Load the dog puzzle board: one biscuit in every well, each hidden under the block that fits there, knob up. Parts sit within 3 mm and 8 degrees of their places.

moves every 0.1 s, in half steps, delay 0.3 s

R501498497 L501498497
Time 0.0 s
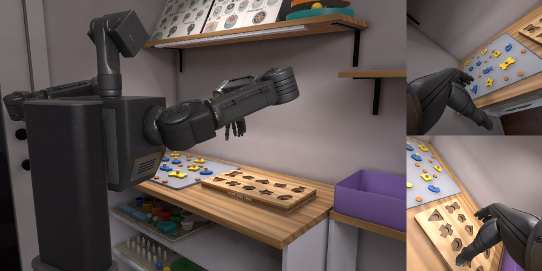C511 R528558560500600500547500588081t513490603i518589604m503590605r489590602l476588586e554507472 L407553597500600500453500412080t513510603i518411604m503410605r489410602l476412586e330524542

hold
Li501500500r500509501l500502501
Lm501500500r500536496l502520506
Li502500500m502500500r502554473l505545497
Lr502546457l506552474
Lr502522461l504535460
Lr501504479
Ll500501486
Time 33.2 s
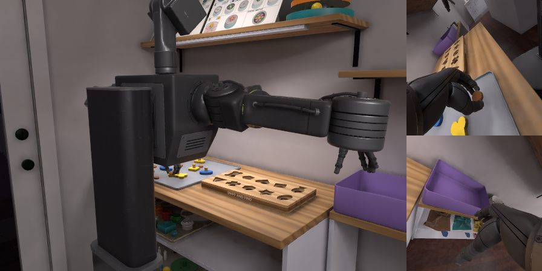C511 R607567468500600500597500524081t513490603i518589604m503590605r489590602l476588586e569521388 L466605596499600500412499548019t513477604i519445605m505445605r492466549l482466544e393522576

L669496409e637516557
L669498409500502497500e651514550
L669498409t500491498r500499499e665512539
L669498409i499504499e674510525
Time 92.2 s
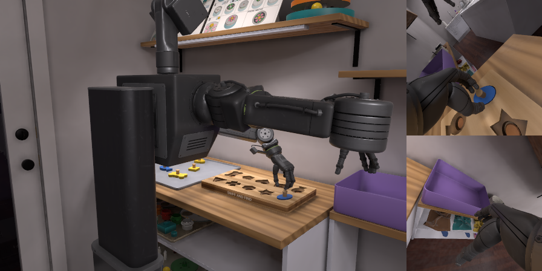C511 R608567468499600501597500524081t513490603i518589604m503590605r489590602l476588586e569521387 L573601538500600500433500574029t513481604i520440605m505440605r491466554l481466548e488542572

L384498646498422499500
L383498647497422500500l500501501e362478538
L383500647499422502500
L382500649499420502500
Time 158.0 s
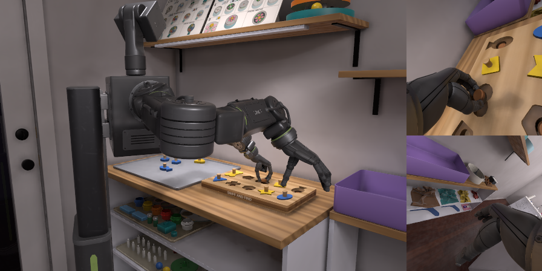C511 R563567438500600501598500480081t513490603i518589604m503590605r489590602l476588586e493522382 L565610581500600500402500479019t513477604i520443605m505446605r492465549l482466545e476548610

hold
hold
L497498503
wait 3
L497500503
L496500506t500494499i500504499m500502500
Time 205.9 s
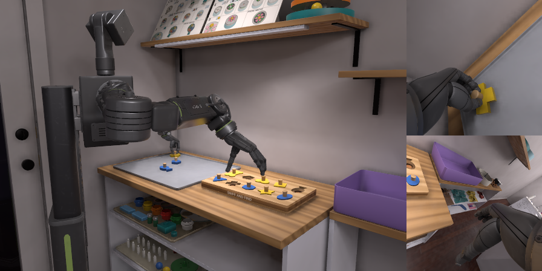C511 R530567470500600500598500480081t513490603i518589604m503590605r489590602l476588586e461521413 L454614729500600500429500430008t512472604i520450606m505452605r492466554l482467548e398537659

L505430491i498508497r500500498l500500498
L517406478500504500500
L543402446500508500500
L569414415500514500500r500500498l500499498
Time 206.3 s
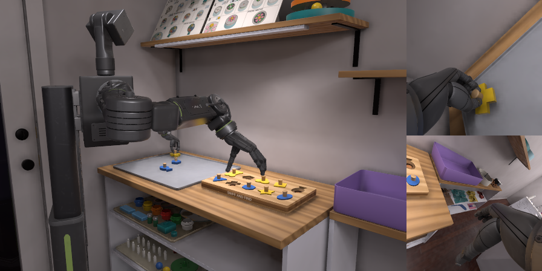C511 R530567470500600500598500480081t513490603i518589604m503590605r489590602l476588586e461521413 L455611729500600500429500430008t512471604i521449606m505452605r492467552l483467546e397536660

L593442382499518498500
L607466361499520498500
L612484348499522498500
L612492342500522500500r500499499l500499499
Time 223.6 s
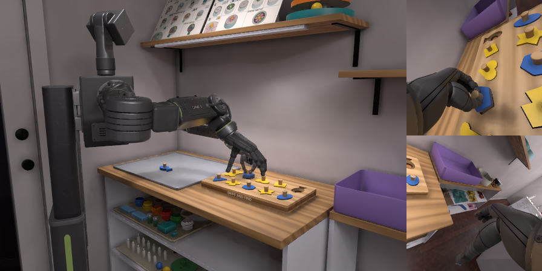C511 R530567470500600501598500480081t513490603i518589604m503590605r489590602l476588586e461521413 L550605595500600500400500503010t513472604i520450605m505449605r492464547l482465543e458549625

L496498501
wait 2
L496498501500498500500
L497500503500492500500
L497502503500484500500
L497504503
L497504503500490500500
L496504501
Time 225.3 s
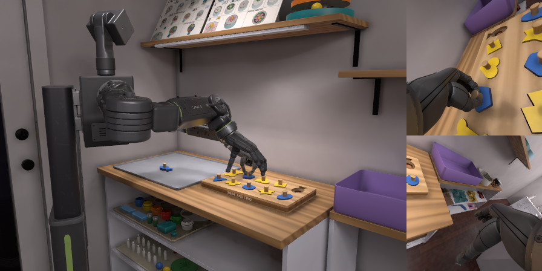C511 R531567470500600501598500480081t513490603i518589604m503590605r489590602l476588586e461521413 L550607595500600500400500495009t513472604i520450605m505449605r492464547l482465543e458551624

Lt501495498i500503499
Lt500498500i500501500m500501500
L498500501t500501500i500499500m500499500
Lt500501500m500498500
Lt500502500i500498500m500498500
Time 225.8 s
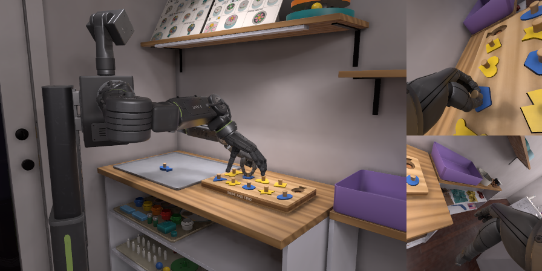C511 R530567470500600501598500480081t513490603i518589604m503590605r489590602l476588586e461521413 L550608595500600500400500495010t513472604i520449605m505449605r492464547l482465543e458551624

Lt500502500i500497500m500497500
Lt500504500i500496500m500497500
Lr500501502l500501502
Lm500498500r500501503l500501503
Lr500503504l501502504
L496496501r500501505l500500503
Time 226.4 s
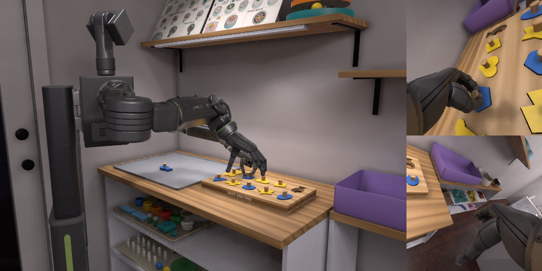C511 R531567470500600501598500480081t513490603i518589604m503590605r489590602l476588586e461521413 L550608595500600500400500495016t512475604i520446605m505446605r492464547l482465543e458551623

L496488501l500500502
L496476501r500500503l500500501
L498462501l500500501
L497452499r500500502l500500501
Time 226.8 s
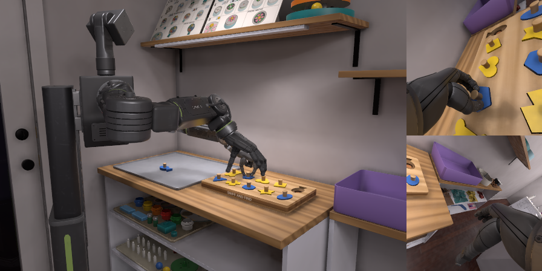C511 R530567470500600501598500480081t513490603i518589604m503590605r489590602l476588586e461521413 L550608595500600500400500495020t512477604i520444605m505444605r492466551l482467547e458551623

L498454501l501501502e504476511
L496462501
hold
L496488501
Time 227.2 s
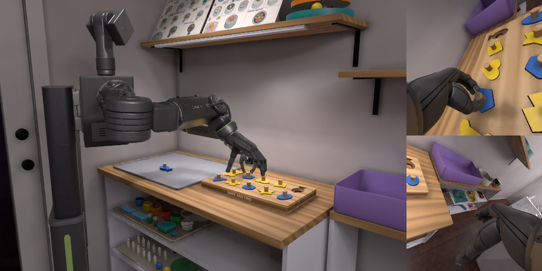C511 R530567470500600501598500480081t513490603i518589604m503590605r489590602l476588586e461521413 L550603595500600500400500495021t512477604i520444605m505444605r492466554l482466548e458550625

hold
hold
hold
L485498512500506500500t500503500i500497500m500497500
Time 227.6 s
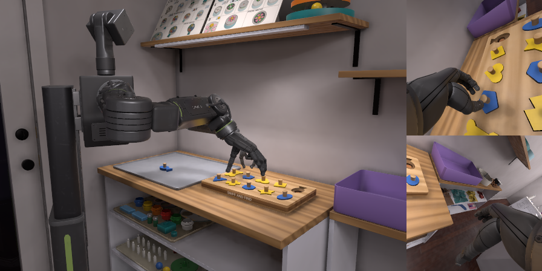C511 R530567470500600501598500480081t513490603i518589604m503590605r489590602l476588586e461521413 L550599595500600500400500495021t512477604i520444605m505444605r492466555l482467550e458547626

L470498527500512500500t500504500i500496500m500496500
L446500549500520500500
L425500566499528498500
L404500583500536500500
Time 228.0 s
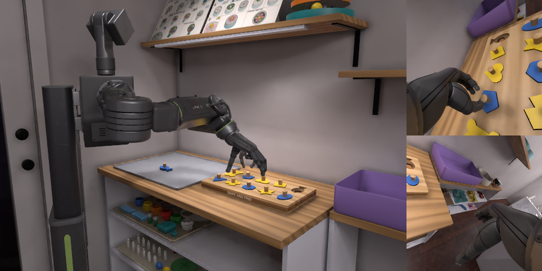C511 R531567470500600501598500480081t513490603i518589604m503590605r489590602l476588586e461521413 L549599596500600500400500497023t512478604i520443605m505443605r492466555l482467550e458547627

L385500595500544500500
L371500603500550500500e378470595
L359498605500554500500
L351498606498554501500
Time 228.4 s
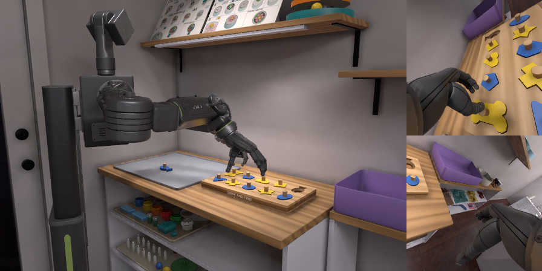C511 R530567470500600501598500480081t513490603i518589604m503590605r489590602l476588586e461521413 L537599607500600500401500513028t512481604i520440605m506440605r492466555l482467550e448547638

L345500604499556503500
L343500598498556501500
L341500593498558501500
L339498587498558501500
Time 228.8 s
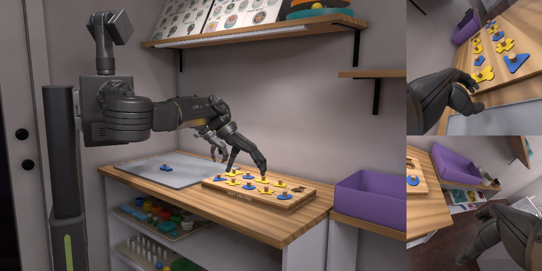C511 R530567470500600501598500480081t513490603i518589604m503590605r489590602l476588586e461521413 L515599623501600501409500541028t512481604i520440605m505440605r492466555l482467550e427542653

L335498584499560503500
L333498579499560503500
L334498574498560501500
L339498566498558501500
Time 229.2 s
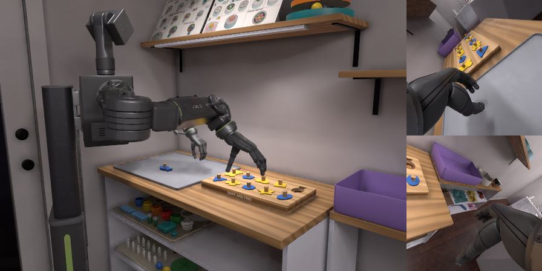C511 R530567470500600501598500480081t513490603i518589604m503590605r489590602l476588586e461521413 L490599639500600500426500567028t512481604i520440605m505440605r492466555l482467550e405536659

L350502557500556500500
L374516545500548500500
L402532534499538503500
L437542520499524503500
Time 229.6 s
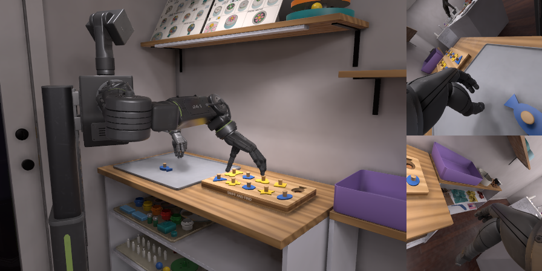C511 R530567470500600501598500480081t513490603i518589604m503590605r489590602l476588586e461521413 L463599650501600500452500588028t512481604i520440605m505440605r492466555l482467550e389528660

L465542509
L486528503
L494514500
hold
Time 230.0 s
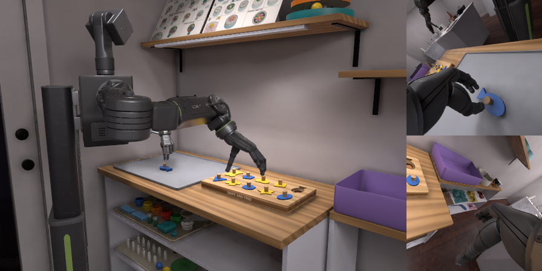C511 R530567470500600500598500480081t513490603i518589604m503590605r489590602l476588586e461521413 L448604656500600500470500595028t512481604i520440605m505440605r492466555l482467550e383524660

hold
hold
hold
hold
hold
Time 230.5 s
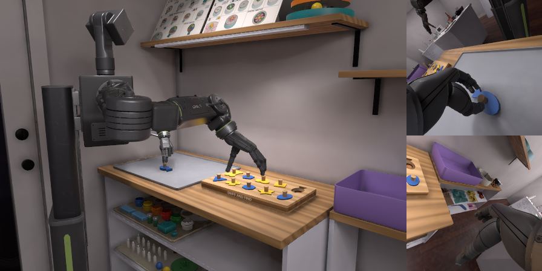C511 R530567470500600500598500480081t513490603i518589604m503590605r489590602l476588586e461521413 L447607656500600500471500596028t512481604i520440605m505440605r492466555l482467550e384525660

L499500498
hold
L501500497
hold
L499498498
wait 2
L499514498
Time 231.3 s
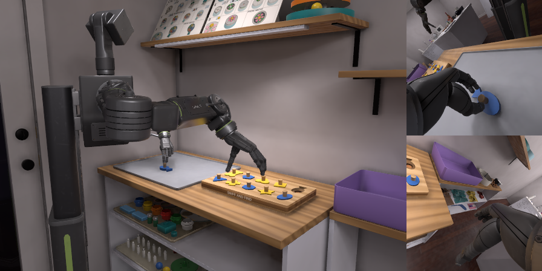C511 R530567470500600500598500480081t513490603i518589604m503590605r489590602l476588586e461521413 L448607656500600500471500596028t512481604i520440605m505440605r492466555l482467550e384525660

L499530498t500497500i500503500m500502500
L499538498t500491500i500508500m500508500
L499536498t500492500m500507500
L497524499t501494499i499502499m500502499r500500499
Lt500499500i500502500m500501500r499500500
Lt500497500i500505500m500504500
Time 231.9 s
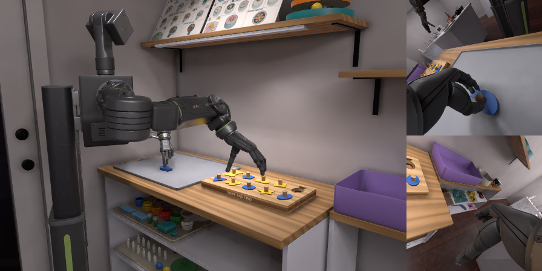C511 R530567470500600500598500480081t513490603i518589604m503590605r489590602l476588586e461521413 L448610656500600500471500596023t512479604i520443605m505442605r492466555l482467550e385527660

Li500503501m500504501r500500501
Lt500496500i500504500m500504500
Lt500497499i500501499m500500499
Lt501493497i499504498m500502498r500500498l500500499
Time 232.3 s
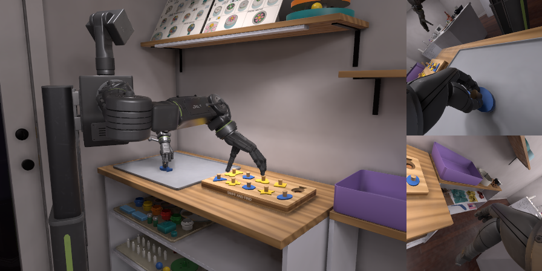C511 R530567470500600500598500480081t513490603i518589604m503590605r489590602l476588586e461521413 L448614656500600500471500596013t513473604i520448605m506447605r491466555l482467550e386529660

Lt501488496i499505498m499504498l500500498
L499492498m499505498r500500497l501500498
L499480498t501490497l501500498
L498462501i499506498m500505498r500500498l501500498
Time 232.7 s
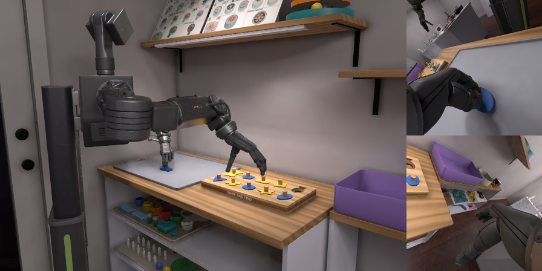C511 R530567470500600500598500480081t513490603i518589604m503590605r489590602l476588586e461521413 L448614656500600500471500596011t512472604i520450605m506448605r492466556l482467550e386529660

L498444501r500500498l500500498
L497430499r500500498l500500498
L497426499
L497434499r500500498l500500498
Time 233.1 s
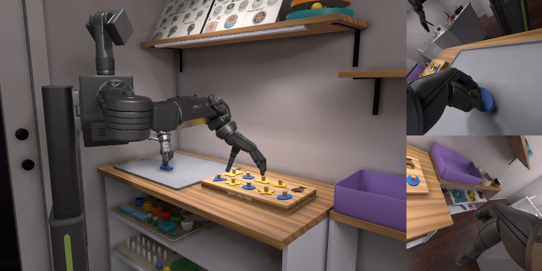C511 R530567470500600500598500480081t513490603i518589604m503590605r489590602l476588586e461521413 L448611656500600500471500596009t513470604i520450605m505448605r492466553l483467547e385527660

L499448498
L499466498
Lr500499498l500499499
hold
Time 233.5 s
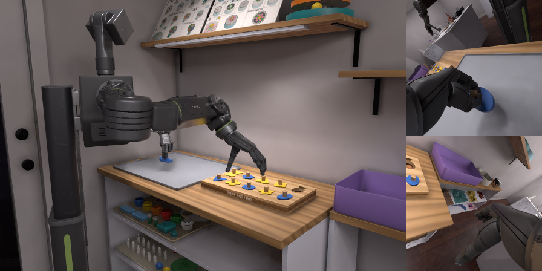C511 R530567470500600500598500480081t513490603i518589604m503590605r489590602l476588586e461521413 L448600656500600500471500596009t513471604i520450605m505448605r492466551l482467545e382522659

hold
hold
B501497500
Lr499499499l500499499 B503489500
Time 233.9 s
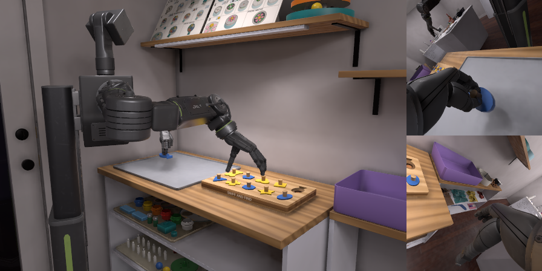C511 R530567470500600500598500480081t513490603i518589604m503590605r489590602l476588586e461521413 L448596656500600500471500596009t513471604i520450605m505448605r492466548l482466544e381520659

B507477500
B511465500
L505494490 B515455500
B517446500
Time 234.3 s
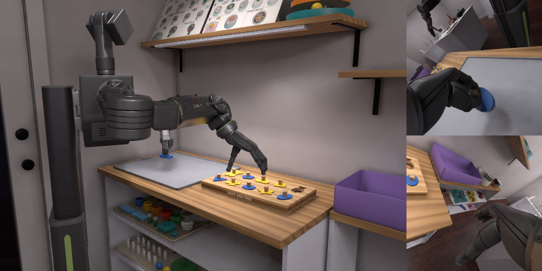C511 R531566469500600500598500480081t513490603i518589604m503590605r489590602l476588586e462521412 L449596654500600499471501596009t513471604i520450605m505448605r492465548l482466543e382520658

B519440500
B520437500
B520437500
B519439500
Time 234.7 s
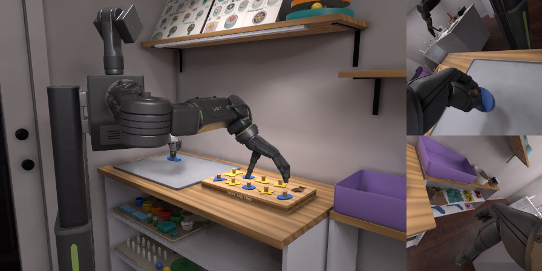C511 R545567451500600500598500480081t513490603i518589604m503590605r489590602l476588586e473521397 L462596637500600500471500596009t513471604i520450605m505448605r491465547l482465543e393520643

B518443500
B516450500
B513459500
B510470500
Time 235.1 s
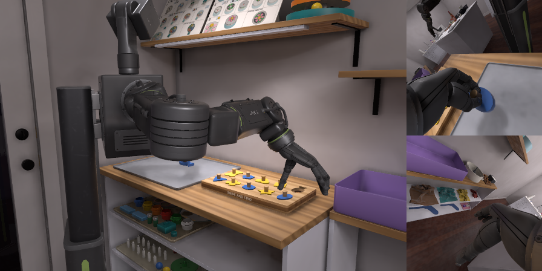C511 R562567429500600501598500480081t513490603i518589604m503590605r489590602l476588586e491521375 L479596615500600500471500596009t513471604i520450605m505448605r491465547l482465543e410520621

B506482500
hold
hold
hold
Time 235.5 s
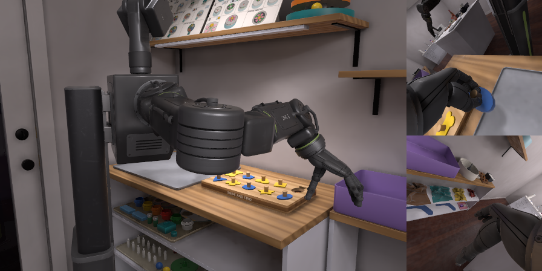C511 R572567415500600501598501480081t513490603i518589604m503590605r489590602l476588586e502521360 L490596601500600500471500596009t513471604i520450605m505448605r491465547l482465543e421520606

hold
hold
L508486493500498500500
L513476490500494500500
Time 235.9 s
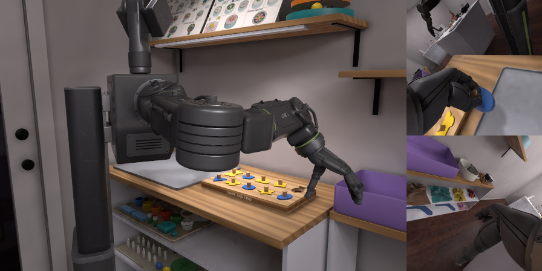C511 R572566416500600500598500480081t513490603i518589604m503590605r489590602l476588586e503521359 L489596602500600500471500596009t513471604i520450605m505448605r491465547l482465543e422520605

L539478480502480499500
L570486466502466499500
L607494449500450500500
L630498438500438500500
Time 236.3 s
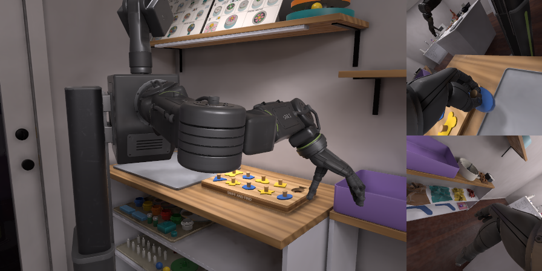C511 R572567415500600501598500480081t513490603i518589604m503590605r489590602l476588586e503521359 L491594601500600500469500595009t513471604i520450605m505448605r491465547l482465543e422520605

L649498431499430498500
L659496424499426498500
L663496423500424496500
L666496420500422496500
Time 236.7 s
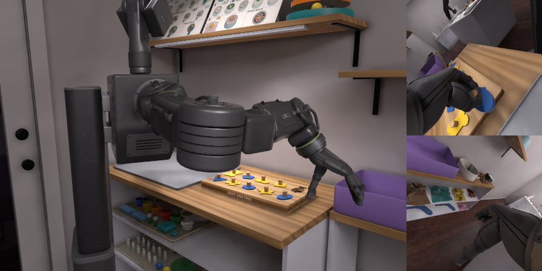C511 R572567416500600500598500480081t513490603i518589604m503590605r489590602l476588586e503521359 L508593593499600501445499583009t513471604i520450605m505448605r491465547l482465543e427524606

L666496420500422496500
L668496419500422496500
L669496421500422496500e651554453
L669496421500420496500
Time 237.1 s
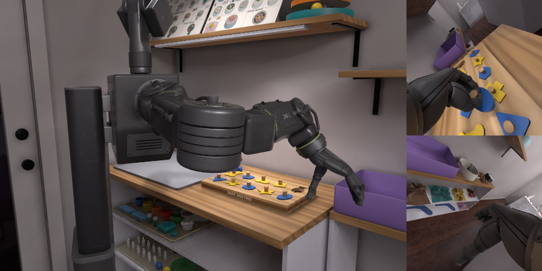C511 R572567416500600500598500480081t513490603i518589604m503590605r489590602l476588586e503521359 L534593581498600500415498553009t513471604i520450605m505448605r491465547l482465543e442534605

L669496421503420497500
L665496422503422497500
L657500425503426497500
L643506431503432497500
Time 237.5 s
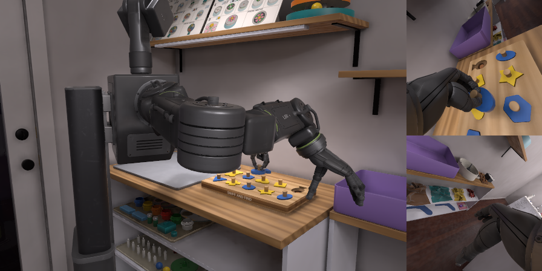C511 R572567416500600500598500480081t513490603i518589604m503590605r489590602l476588586e503521359 L561593569498600499401498513009t513471604i520450605m505448605r491465547l482465543e465544599

L612526445503444497500
L579544460503460497500t500491497i498507498r500499500
L543554479501476497500
L518550491
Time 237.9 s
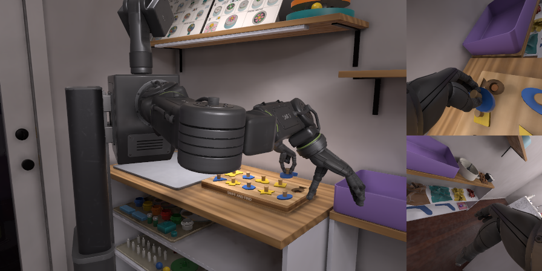C511 R572567415500600500598500480081t513490603i518589604m503590605r489590602l476588586e503521359 L587594557499600499404499473009t513471604i520450605m505448605r491465547l482465543e491549581

L504538499
L498524501
L496514501502500499500
hold
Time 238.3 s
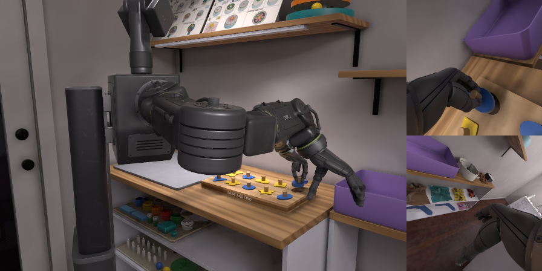C511 R572567415500600501598500480081t513490603i518589604m503590605r489590602l476588586e503521359 L595602553500600499409499460009t512471604i519450605m505448605r491464547l482465543e501551567

hold
hold
hold
hold
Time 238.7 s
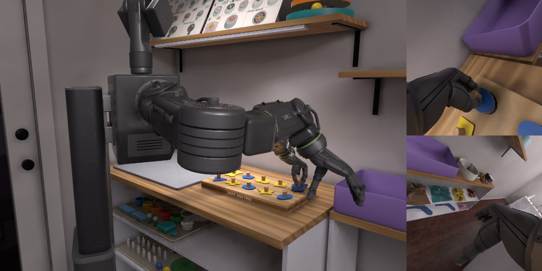C511 R572567415500600501598500480081t513490603i518589604m503590605r489590602l476588586e503521359 L595605553500600500409500459009t512471604i519450605m505448605r491464547l482465543e501552566

hold
L495498504
hold
hold
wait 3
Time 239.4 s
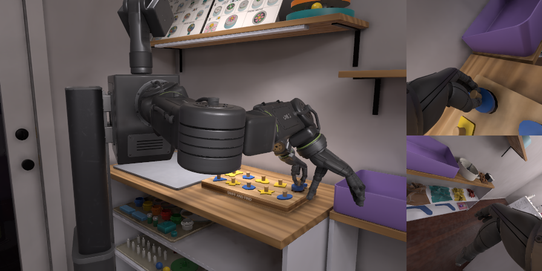C511 R572567415500600501598500480081t513490603i518589604m503590605r489590602l476588586e503521359 L595605553500600500409500460009t512471604i519450605m505448605r491464547l482465543e501552566

L497502499
L499504496500502500500
L499506496
L497508499
L496510500
L496512501
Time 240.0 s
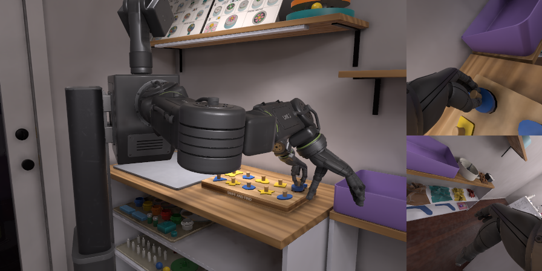C511 R572567415500600501598500480081t513490603i518589604m503590605r489590602l476588586e503521359 L595605553500600500408500460009t512471604i519450605m505448605r491464547l482465543e501552566

L496512501
L498512501
Le503496497
hold
